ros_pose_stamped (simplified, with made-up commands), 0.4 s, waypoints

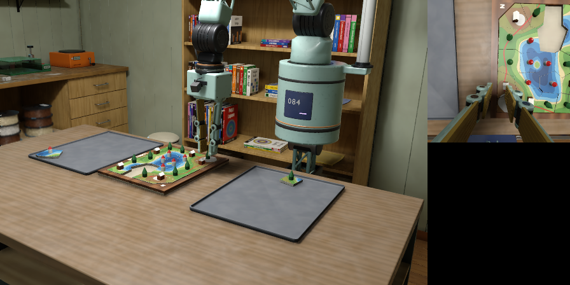R 747 -56 882, 0 -1 -100, -14 -99 1, 32. Camera 1838 662 1298, -81 -51 -29, -54 84 2
pose: {position: {x: 0.7468, y: -0.0556, z: 0.8817}, orientation: {x: 0.998, y: -0.068, z: 0.002, w: 0.005}}
gripper: {position: 0.0316}

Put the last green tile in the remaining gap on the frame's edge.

pose: {position: {x: 0.7172, y: 0.0978, z: 0.8811}, orientation: {x: 0.996, y: -0.084, z: -0.001, w: 0.001}}
